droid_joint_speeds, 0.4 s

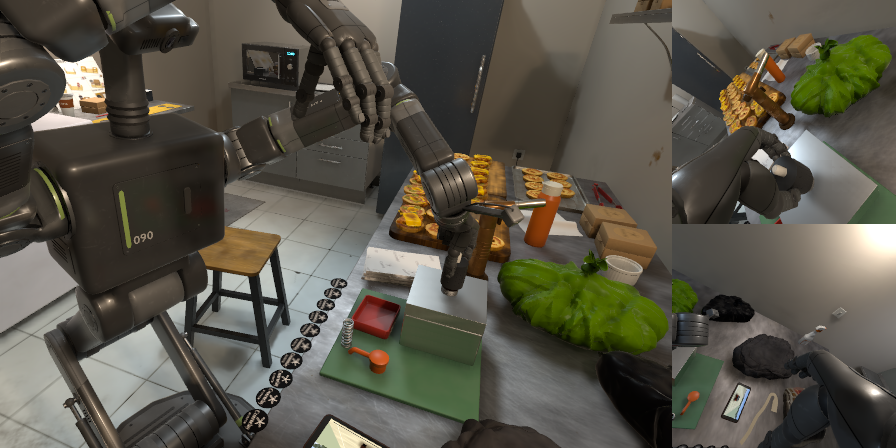R joints 139 5 -78 70 -87 104 -114, 434 46 502, 0 0 -100, 100 0 0, 96, tips 15 -12 123, 21 106 124, 4 106 125, -13 107 122, -28 104 102. L joints -49 142 45 91 92 -96 133, 512 361 185, 0 0 -100, 5 -100 0, 38, tips 15 -20 125, 23 -73 125, 6 -72 125, -11 -43 56, -22 -42 51. Torso joints 246. Base. Camera 716 -326 606, -53 71 -46, 78 62 7

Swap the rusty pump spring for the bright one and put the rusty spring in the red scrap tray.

[0.00, 0.00, 0.00, 0.00, 0.00, 0.00, 0.00, 0.00, 0.000, 0.000, 0.000, 0.000, 0.000, 0.000, 0.000, 0.000, 0.000, 0.000, 0.000, 0.000, 0.000, 0.000, 0.000, 0.32, -0.08, 0.12, 0.03, -0.05, -0.11, -0.54, 0.76, 0.000, 0.000, 0.000, 0.000, 0.000, 0.000, 0.000, 0.000, 0.000, 0.000, 0.000, 0.000, 0.000, 0.000, 0.000, 0.000, 0.000, 0.000, 0.000]
